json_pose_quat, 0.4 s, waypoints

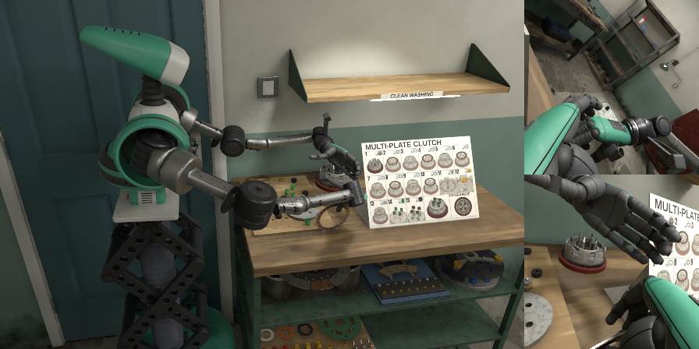R 604 -87 100, -12 44 -89, 66 70 26, 11, tips 15 28 124, 15 65 125, 6 44 74, -10 40 66, -21 39 59. L 584 -38 229, -54 -84 -8, -84 52 14, 96, tips 15 34 109, 21 -127 110, 4 -127 111, -12 -128 107, -29 -121 88. Base. Camera 143 -1204 801, 15 88 -44, 99 -17 0
{"right": {"position": [0.604, -0.087, 0.100], "rotation": [0.136, -0.333, -0.913, -0.194], "gripper": 0.011, "thumb": [0.015, 0.028, 0.124], "index": [0.015, 0.065, 0.125], "middle": [0.006, 0.044, 0.074], "ring": [-0.010, 0.040, 0.066], "little": [-0.021, 0.039, 0.059]}, "left": {"position": [0.584, -0.038, 0.229], "rotation": [0.616, 0.398, -0.618, 0.283], "gripper": 0.096, "thumb": [0.015, 0.034, 0.109], "index": [0.021, -0.127, 0.110], "middle": [0.004, -0.127, 0.111], "ring": [-0.012, -0.128, 0.107], "little": [-0.029, -0.121, 0.088]}, "base": [0.000, 0.000, 0.000]}

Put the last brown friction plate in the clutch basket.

{"right": {"position": [0.588, -0.082, 0.099], "rotation": [0.040, -0.184, -0.981, -0.039], "gripper": 0.012, "thumb": [0.014, 0.027, 0.124], "index": [0.016, 0.065, 0.125], "ring": [-0.010, 0.040, 0.065], "little": [-0.021, 0.039, 0.060]}, "left": {"index": [0.021, -0.127, 0.109], "middle": [0.004, -0.126, 0.111], "little": [-0.030, -0.123, 0.087]}}
